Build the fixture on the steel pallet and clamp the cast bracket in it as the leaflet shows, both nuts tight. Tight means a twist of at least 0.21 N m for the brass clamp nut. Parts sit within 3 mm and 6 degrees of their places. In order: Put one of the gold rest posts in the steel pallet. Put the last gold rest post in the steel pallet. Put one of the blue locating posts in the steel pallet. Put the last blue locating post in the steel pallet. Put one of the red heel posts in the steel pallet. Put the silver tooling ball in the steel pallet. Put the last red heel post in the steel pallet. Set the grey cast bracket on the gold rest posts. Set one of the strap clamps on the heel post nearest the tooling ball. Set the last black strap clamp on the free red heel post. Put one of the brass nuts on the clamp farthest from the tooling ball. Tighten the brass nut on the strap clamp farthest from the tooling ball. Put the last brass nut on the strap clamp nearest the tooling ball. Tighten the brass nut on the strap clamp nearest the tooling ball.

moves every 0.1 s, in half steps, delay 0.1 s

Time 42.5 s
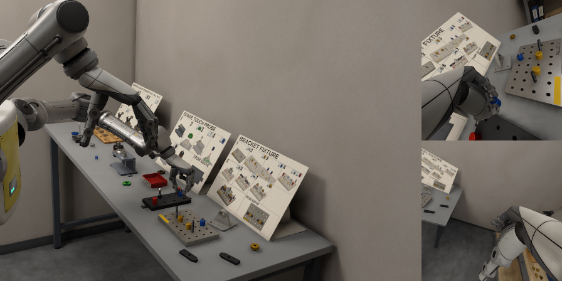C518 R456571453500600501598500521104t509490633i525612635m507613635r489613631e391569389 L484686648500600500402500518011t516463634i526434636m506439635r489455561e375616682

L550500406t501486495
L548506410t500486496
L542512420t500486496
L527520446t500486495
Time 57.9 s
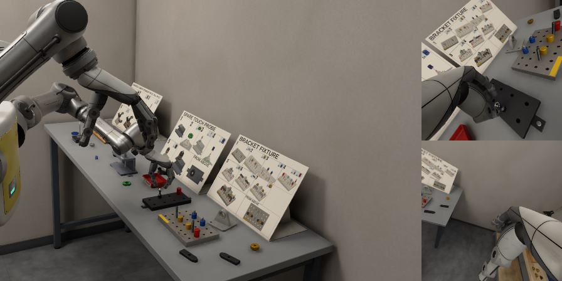C518 R456570453500600501598500521104t509490633i525612635m507613635r489613631e391569389 L460690665500600499400500493023t515469634i526430636m507430635r489456571e355612687

L498538499
L497516498
L497504498
hold
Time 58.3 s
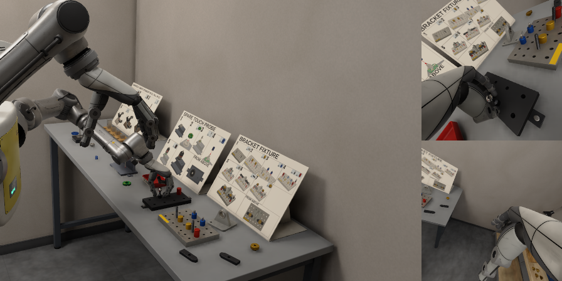C518 R456571454500600501598500521104t509490633i525612635m507613635r489613631e391569389 L460697665500600500400500493023t515469634i526430636m507430635r489456571e355615687

hold
hold
hold
L499498497
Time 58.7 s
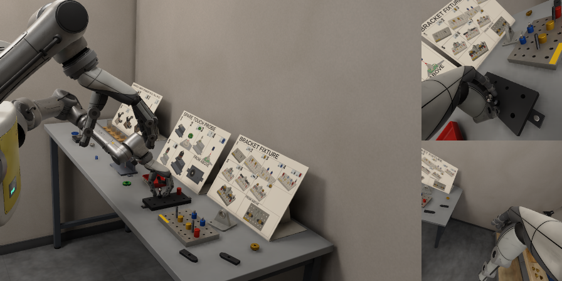C518 R456571453500600501598500521104t509490633i525612635m507613635r489613631e391569389 L460697665500600500400500493023t515469634i526430636m507430635r489456571e355615687

L500498496
hold
hold
hold
L497500501502498501500t500497500i500504500m500503500
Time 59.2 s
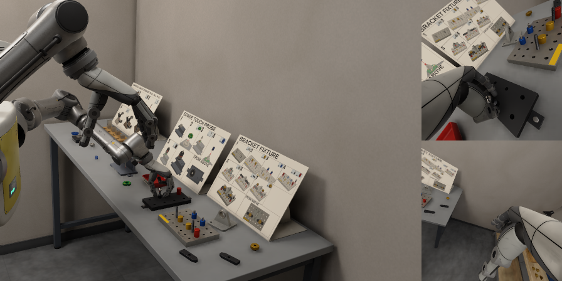C518 R456571453500600501598500521104t509490633i525612635m507613635r489613631e391569389 L461697665500600500400500493023t515469634i526430636m507430635r489456571e355616687

L497504501t501496500i500506500m500504500
Lt501496500i500506500m500504500
L497500501t501496500i500506500m500505500
Lt501496500i500506500m500504500
